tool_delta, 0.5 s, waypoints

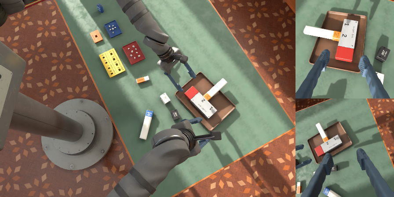R 175 778 92, 50 82 27, 36 9 -93, 54. L 161 949 327, 55 72 -42, -70 12 -71, 67. Camera 1055, -1 97 25, 100 1 0

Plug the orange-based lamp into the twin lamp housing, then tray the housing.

R501501499500500500500 L500502469499499500500
